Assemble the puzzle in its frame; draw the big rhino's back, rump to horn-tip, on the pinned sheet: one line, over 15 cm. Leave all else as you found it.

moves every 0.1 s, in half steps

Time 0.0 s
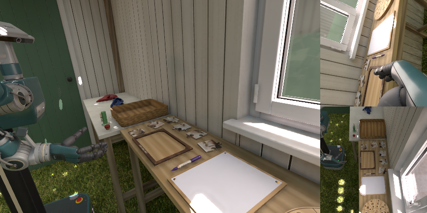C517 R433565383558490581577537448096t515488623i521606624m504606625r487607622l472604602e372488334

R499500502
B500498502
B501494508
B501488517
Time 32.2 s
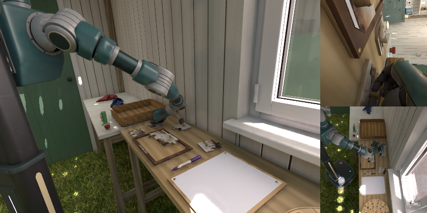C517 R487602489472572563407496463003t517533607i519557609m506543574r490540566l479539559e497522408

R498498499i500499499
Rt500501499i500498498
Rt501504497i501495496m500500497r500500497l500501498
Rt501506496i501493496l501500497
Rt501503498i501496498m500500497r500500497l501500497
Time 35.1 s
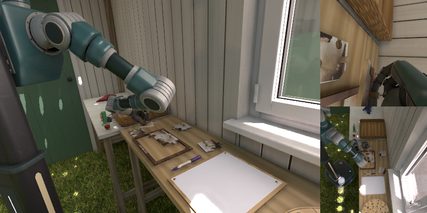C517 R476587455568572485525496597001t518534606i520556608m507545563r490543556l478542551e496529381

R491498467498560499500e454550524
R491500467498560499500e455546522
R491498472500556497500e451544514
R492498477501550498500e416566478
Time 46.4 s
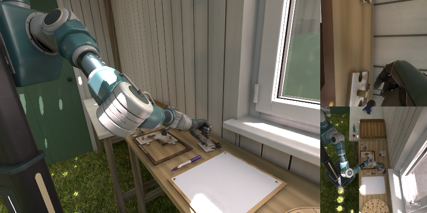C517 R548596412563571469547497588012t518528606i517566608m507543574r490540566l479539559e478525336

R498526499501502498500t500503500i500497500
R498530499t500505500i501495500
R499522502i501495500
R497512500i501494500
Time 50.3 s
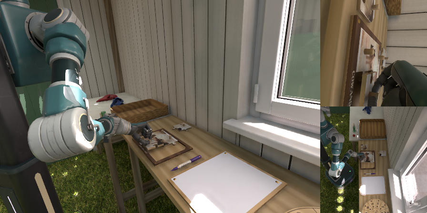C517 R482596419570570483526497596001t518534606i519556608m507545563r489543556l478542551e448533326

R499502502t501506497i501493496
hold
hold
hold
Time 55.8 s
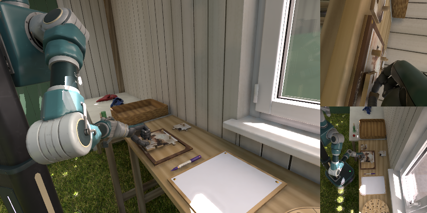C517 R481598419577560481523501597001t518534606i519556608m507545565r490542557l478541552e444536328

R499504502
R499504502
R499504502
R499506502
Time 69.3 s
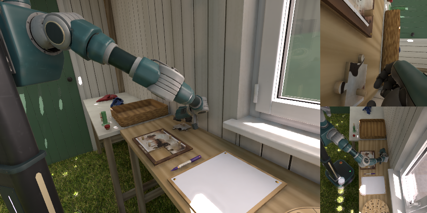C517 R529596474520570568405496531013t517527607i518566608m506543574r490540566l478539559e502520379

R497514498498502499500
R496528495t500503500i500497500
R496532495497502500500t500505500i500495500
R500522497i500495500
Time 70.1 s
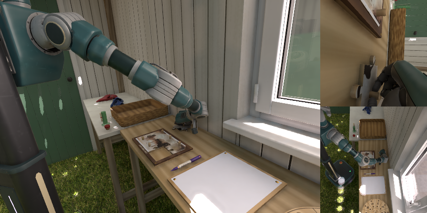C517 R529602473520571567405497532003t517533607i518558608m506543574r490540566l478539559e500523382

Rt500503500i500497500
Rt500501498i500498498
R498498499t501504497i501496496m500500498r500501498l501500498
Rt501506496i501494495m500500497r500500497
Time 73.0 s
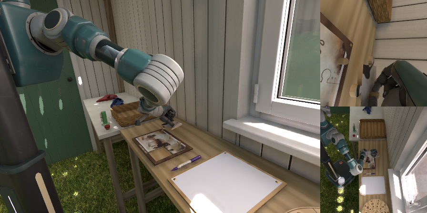C517 R513587444569572498507496600001t517534606i519556608m506545563r490543556l478542551e497514349

R472500453498560499500t501508497i502491496e443574494
R472500453498558499500e441572500
R472500453500558497500e440568502
R474498453500558497500
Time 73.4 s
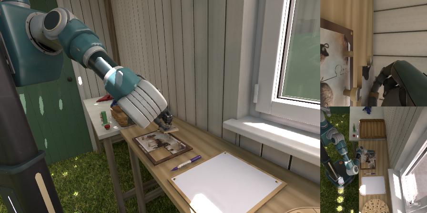C517 R507587433562572470546496588001t517534607i520555609m506545563r490543556l478542551e485528348

R474498453498558499500
R476500454500558500500
R476500454500558500500
R476502451498558499500
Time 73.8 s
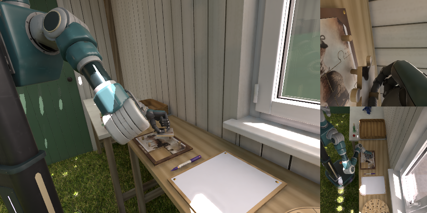C517 R501587422545573448578496563001t517534607i520555609m506545563r490543556l478542551e473539350

R476500451498560499500e433546519
R477500452498560499500e414550518
R478500451498558499500e401550519
R478500448498558499500e398544524
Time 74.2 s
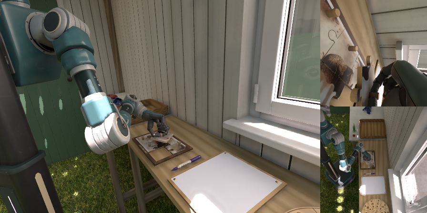C517 R495587411521572434596497526001t517534607i520555609m506545563r490543556l478542551e456549354

R478502448498558499500e387540533
R482510453498556499500e385536546
R484524460498554499500e401528555
R488534472498542499500e427518552
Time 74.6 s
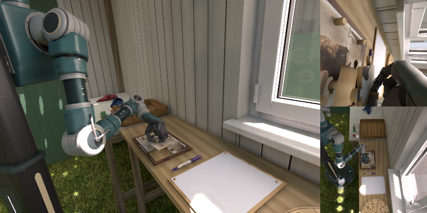C517 R490589401493572431599497487001t517534607i520555609m506545563r490543556l478542551e435556362

R495540487498522499500e455510537
R498536496498508499500
R498524499t501507496i500493495
R499512502501500498500t501504498i500495497
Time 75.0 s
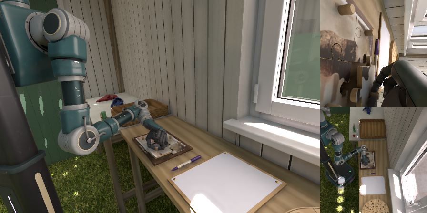C517 R489596399486571432597497476001t517534607i519555609m506545563r490543556l478542551e429557367

Ri500496497m500499501r499500501l501500501
Rl501499501
Rm500499502r500499501
Rr500499501l500499501
hold
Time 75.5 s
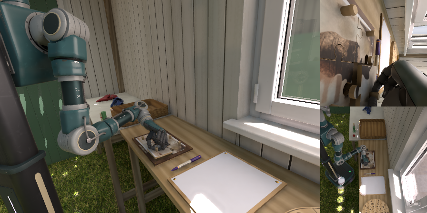C517 R489596400486572432597496476001t518534607i519556608m506544565r490542557l478541552e428557367

hold
R500500500
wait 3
R500500500502500497500
R499504502505498493500
R499506502503498492500
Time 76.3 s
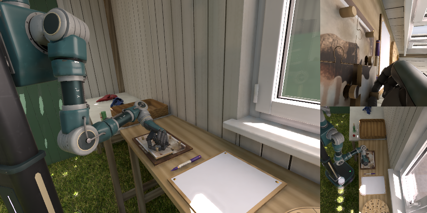C517 R489597400488573433597495477001t518534607i519556608m506544565r490542557l478541552e428557367

R498506499
R498504499501500498500
R498504499
R498504499
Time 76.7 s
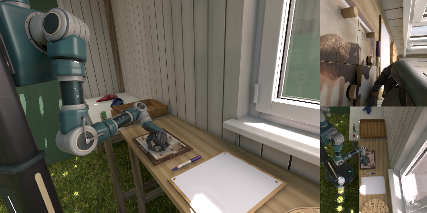C517 R490598400490574434597493477001t518534607i519556608m506544565r490542558l478541552e427557366

R498508499
R497508500
R497510500
R497508500
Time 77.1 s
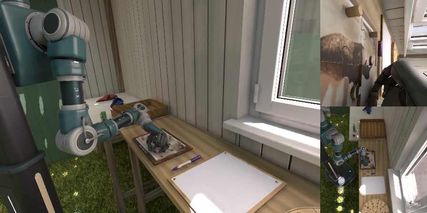C517 R489600400490574434597493477001t518534607i519556608m506544565r490542557l478541552e427557367

R498506499
R500504500
hold
hold
R498500499i501494497
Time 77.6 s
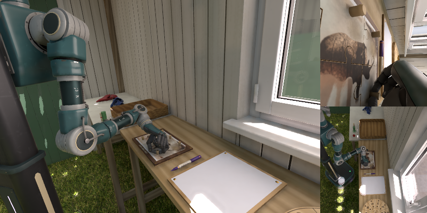C517 R490601400490574434597493477001t517534606i519556608m506544565r490542557l478541552e427557367

Rm500501499r500501499l501501499
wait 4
R499500502t500502499i500497498
Rt500499500i500499500
Ri500501500
Rt500498500i500502500
Rt501497500i500502499
R500496500t500499500i500500499
R498480499501502498500t500496500i499505500m500499502r500499501l500499501
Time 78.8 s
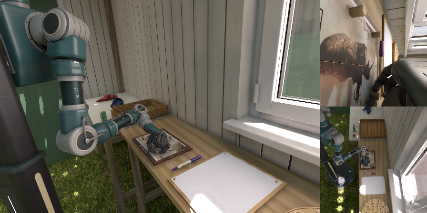C517 R490601400490574434597493477005t517531606i518558608m506545564r490543557l478542551e427557367

R498462496502506497500t500497500m500499505r500498503l500498504
R502452490509512491500t500499500m500500506r500499503l500499503
R511452484515520486500i500502500m500500506r500499507l501498503
R522464476520526482500t500502500m500500505l501499504
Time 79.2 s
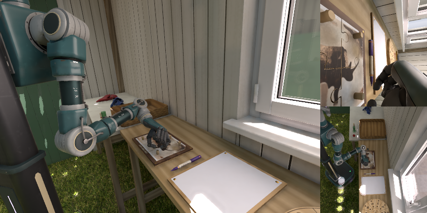C517 R491592398489578439594489469009t517529606i518563608m506544570r490541561l478540555e426557366

R529476469521528480500m500500502r500499505
R534488462521528480500m500500502r500500502l500500503
R535492461521526480500m500500502r500500501
R536496462521526480500r500500501l500500501
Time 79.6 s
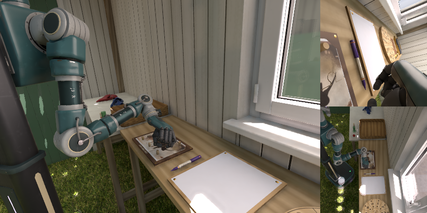C517 R498590392489588454585484449008t517530606i518564608m506544573r490541565l479539559e425557365

R536498462521528480500e504498491
R536498462522528479500e519494477
R536500462522526479500e518494474
R532510464521526480500e505498486
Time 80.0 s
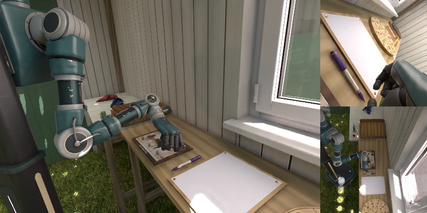C517 R506590385495595470570482431008t517531606i518564608m506544574r490540566l478539559e427556362

R526522469521528480500e494500501
R517532480518526481500e494498498
R509538487517524483500e497496491
R502536494515518486500e495498494
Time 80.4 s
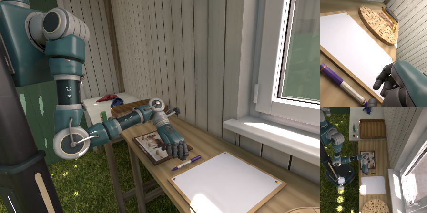C517 R510596381503599483554484418008t517531606i518564608m506544574r490540566l478539559e426555361

R498528496510512490500e493500500
R496516499505506496500
hold
hold
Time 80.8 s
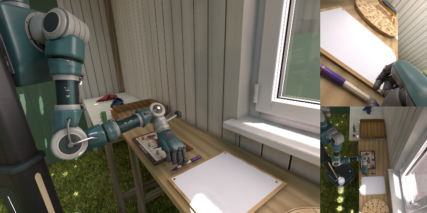C517 R510600380506599488549486414008t517531606i518564608m506544574r490540566l478539559e425555361

hold
R499508502e506498495
R499518502e510498490
R500522500e512496486
R500520500e512496486
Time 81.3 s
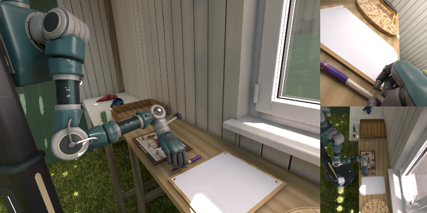C517 R510603380506599487549486414008t517531606i518564608m506544574r490540566l478539559e426555360

R499514502e509498491
R499512502t500502500i500497500
R499506502t500505500i500495500
R499504502i500495500
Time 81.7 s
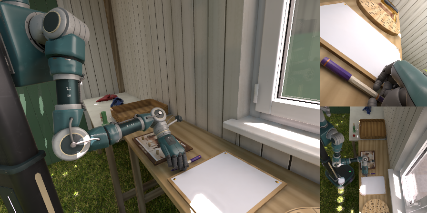C517 R510606380506599487549486414005t517532606i518561608m506544574r490540566l478539559e427555359

Ri501495500
Ri501494499
Rt500498500i500496499
Rt501502497i501494496m500500499r500500499
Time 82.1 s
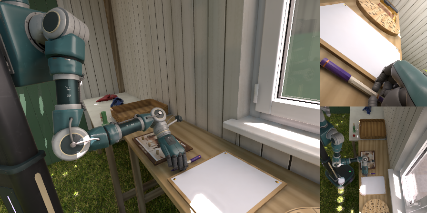C517 R510605380507599487549486414002t517534607i518558609m506544574r490540566l478539559e427555359

Rt501510494i502490493m500500497r500500497l501501498
Rt502515491i503486491
Rt502513493m500500497r500500497l501501497
Rt502514493i503486492m500500497r500500497
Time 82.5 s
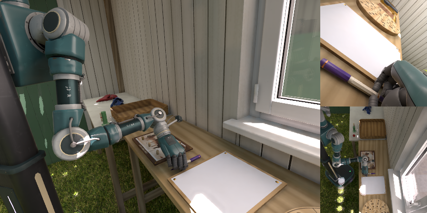C517 R510606380507599487549486414000t518536604i519557607m506544571r490541563l479540557e427555359

R497498500m500500497l500500498
R497482500501500498500m500500497r500500497l500500498
R497460500502500497500m500500497l500500498
R497444498506502487500
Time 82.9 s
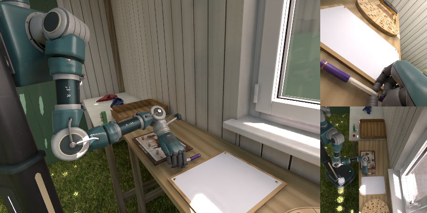C517 R510602380508599488549486414000t518536605i519556607m507544567r490540560l479540554e426555358

R500440497512506476500m500500497r500501497l500501498e480492483
R513448495516510470500e489490473
R529458496517510468500e510488465
R543476494517510468500m500501498r500501498l500501498e529484459
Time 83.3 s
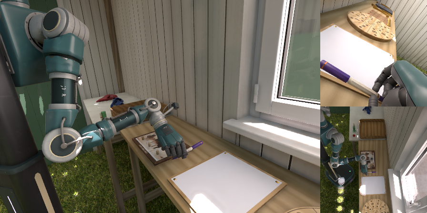C517 R514592380525597497541486410000t518536605i519556607m507544564r490541557l478541552e424553353

R552490495518510467500e539482454
R555498495518510467500e545480456
R555500495517510465500e547480460
R554500496518510467500e548478466
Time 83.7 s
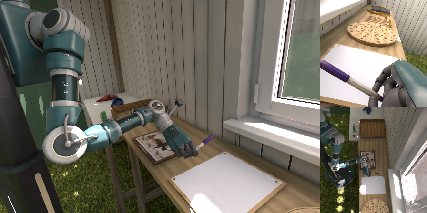C517 R526590379548588506532489406000t518536605i519556607m507545563r490542556l478542551e433549345

R554502496517510468500e549480471
R552506495516510470500e544484479
R548510497515508471500e529494496
R534516497513506478500
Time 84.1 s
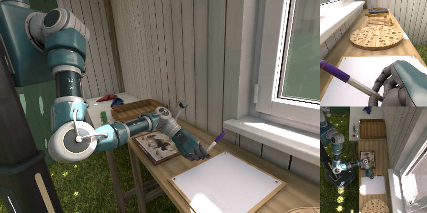C517 R538591378566575511523494403000t518536605i519556607m507545563r490542556l478542551e441546341

R520520499508504486500
R506514502503502492500
hold
R497500500
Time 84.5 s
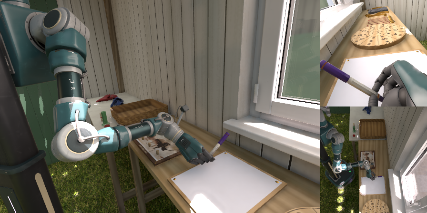C517 R541594378571569513521496402000t518536605i519556607m507545563r490542556l478542551e441547343

hold
R498502499
R497514498
R494524498
R494524498
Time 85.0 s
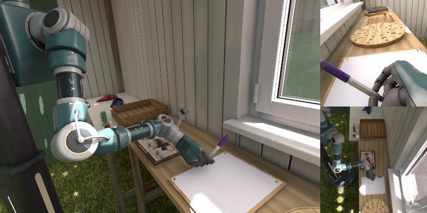C517 R540596377571569513521496402000t518536605i519556607m507545563r490542556l478542551e440547343

R497514500
R502508501
R503506502
hold
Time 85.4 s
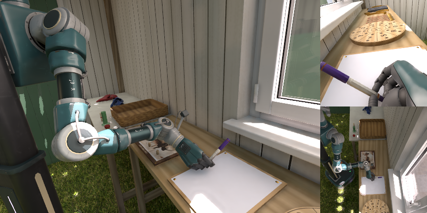C517 R540599377571569513522496402000t518536605i519556607m507545563r490542556l478542551e440548344

R500502503
hold
R499500502
hold
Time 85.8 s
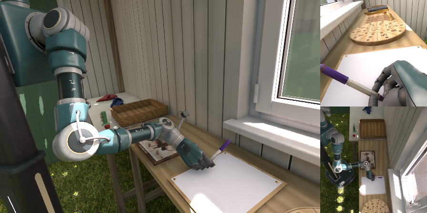C517 R541599378571569513522496402000t518536605i519556607m507545563r490542556l478542551e440548344

R510500502
R521500505e525500506
R528500502
R526500498
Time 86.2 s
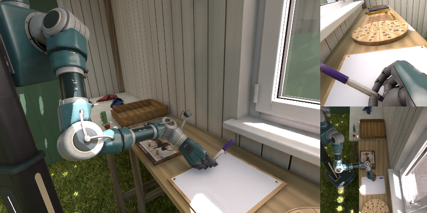C517 R544599378571569513522496402000t518536605i519556607m507545563r490542556l478542551e444548345

R525500493
R524498490
R523498484
R521500483
